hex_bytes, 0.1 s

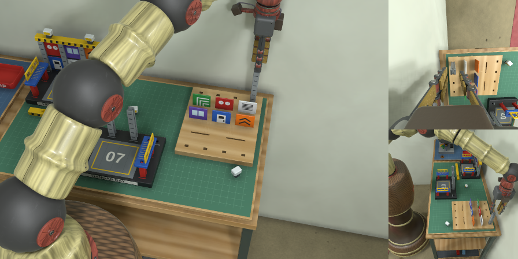R 195 896 1021, 0 100 0, -20 -1 -98, 32. Base. Camera 1094, 0 76 65, 100 -1 0

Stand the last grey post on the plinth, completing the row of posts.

800800800800800800C23800800800
